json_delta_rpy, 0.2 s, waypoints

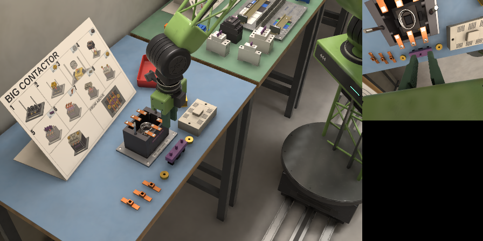R 883 177 115, 0 0 -100, -79 -62 0, 24. Base. Camera 1154 1017 1024, -24 -66 -71, -94 34 1

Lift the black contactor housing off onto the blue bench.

{"arm": {"position": {"x": 9.3, "y": -37.8, "z": 25.5}, "rotation": {"roll": -0.1, "pitch": 0.1, "yaw": 0.0}}, "base": {"forward": 0.0, "left": -0.1, "turn_left": 0.0}}
